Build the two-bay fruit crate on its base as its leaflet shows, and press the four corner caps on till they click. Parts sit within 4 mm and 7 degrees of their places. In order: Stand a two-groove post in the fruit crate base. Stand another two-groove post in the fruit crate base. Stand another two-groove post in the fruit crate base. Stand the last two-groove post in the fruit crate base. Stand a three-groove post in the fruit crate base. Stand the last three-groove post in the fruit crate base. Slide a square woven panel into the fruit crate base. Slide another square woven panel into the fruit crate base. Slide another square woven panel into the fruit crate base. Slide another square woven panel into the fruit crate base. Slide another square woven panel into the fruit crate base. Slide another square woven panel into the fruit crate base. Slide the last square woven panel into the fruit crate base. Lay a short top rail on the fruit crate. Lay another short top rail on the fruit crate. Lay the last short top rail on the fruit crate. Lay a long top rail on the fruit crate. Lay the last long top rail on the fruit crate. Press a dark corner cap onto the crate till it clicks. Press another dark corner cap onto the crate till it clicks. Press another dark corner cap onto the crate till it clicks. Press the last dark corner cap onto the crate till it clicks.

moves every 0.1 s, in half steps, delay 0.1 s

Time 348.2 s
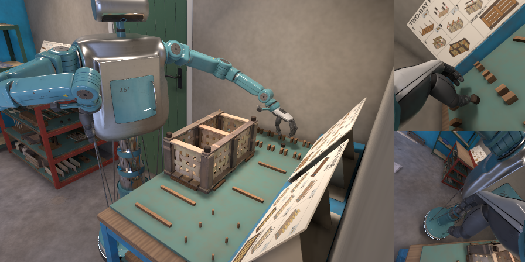C525 R414593439500600500461500592038t515520624i524573625m506573626e359553424 L616642548513599489421517559038t515480625i524427626m506427626e535570600

L500510500
hold
hold
L500512500
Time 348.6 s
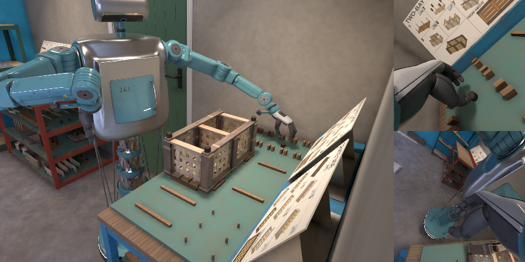C525 R414593439500600500460500592038t515520624i524573625m506573626e359553424 L617645548514598489422518559038t515480625i524427626m506427626e534573599

L499524502
L499532502
L499534502498502499500t500497500i500503500m500503500
L500532500t501494499m500503499
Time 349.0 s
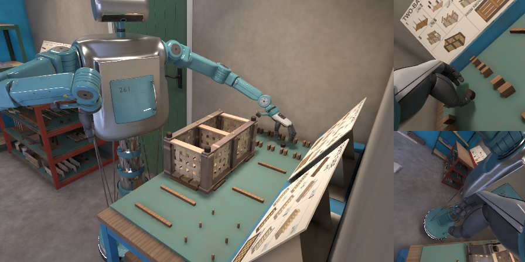C525 R414593439500600500460500592038t515520624i524573625m506573626e359553424 L617648548514598489422518559038t515480625i524427626m506427626e534576597

L500526500500500500500t500498500m500502500
L500516500m500501500
L500510500t500501500
L500506500
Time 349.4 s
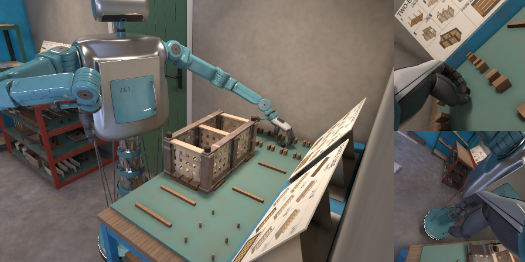C525 R414593439500600500460500592038t515520624i524573625m506573626e359553424 L617654548514598489422518560032t515477624i524430626m506429625e533580593

hold
hold
Lt500497500i500503500m500503500
Lt500495500i500506500m500505500
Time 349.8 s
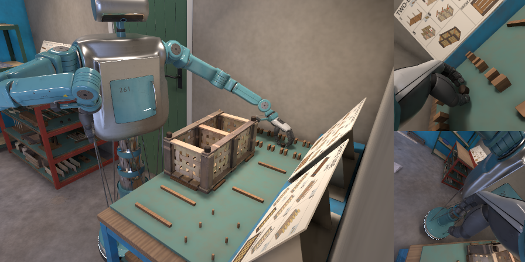C525 R414593439500600500460500592038t515520624i524573625m506573626e359553424 L617655548514598489422518560032t515477624i524430626m506430625e532581593

Lm500505500
Lt500496500i500506500m500505500
Lt500496500i500506500m500505500
Lt500496500i500506500m500505500
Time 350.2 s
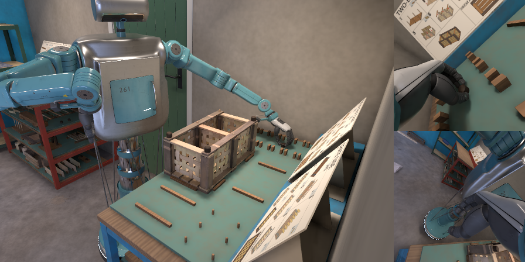C525 R414593439500600500460500592038t515520624i524573625m506573626e359553424 L617655548514598489422518560021t515472624i524436626m506435625e532581593

Lt499500500i500502500m500501500
Lt501487496i499507497m500506497
Lt503474490i497513495m499511494
Lt504465484i497517493m499516492
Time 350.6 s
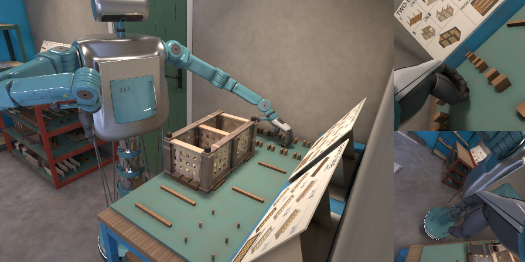C525 R414593439500600500460500592038t515520624i524573625m506573626e359553424 L617655548514598489422518560017t515471624i524439626m506438625e532581593

L500498500
L500480500i497518493m500516493e506478515
L496460503500502500500e508460532
L481444506500514500500m499517492e504450550
